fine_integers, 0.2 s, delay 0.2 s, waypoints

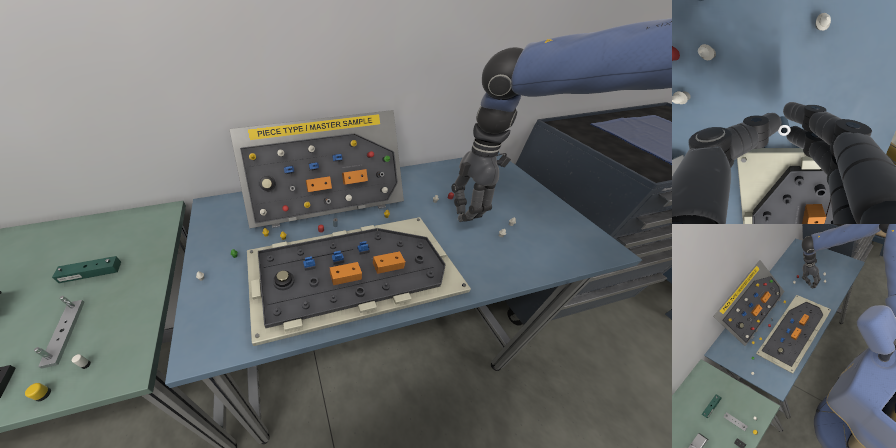R 745 -382 64, -7 -1 -100, -97 -22 7, 3, tips 0 -15 176, 15 9 177, -15 14 179. Head -2 43. Camera 140 -9 595, 73 -2 -68, -3 -100 0
74491,-38247,6371,24155,-19238,-820,338,0,-1468,17616,1517,856,17744,-1517,1384,17856,-264,7497

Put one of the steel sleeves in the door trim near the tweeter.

71346,-31427,8216,24141,-19173,-824,0,0,-1212,17570,1517,821,17728,-1517,885,17689,-271,7498
